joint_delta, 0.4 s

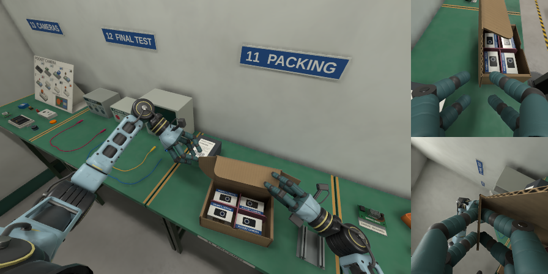R joints -2 25 -14 101 -51 50 -125, 467 -67 199, 38 90 22, 49 1 -87, 0, tips 19 -6 131, 19 7 130, -19 5 131, -19 -8 131. L joints 32 38 -15 89 -90 96 -155, 499 195 187, 0 -74 -67, -100 -1 1, 24, tips 19 20 131, 19 -20 131, -19 -20 131, -19 20 131. Torso joints 728. Base. Camera 131 27 635, 71 24 -67, 32 -95 0

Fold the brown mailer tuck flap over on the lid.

R512463511451508552410500t500519489i500472481m500473482r500531479 L501500500499500500500499t500499500i500500500m500500500r500500499 B500500500
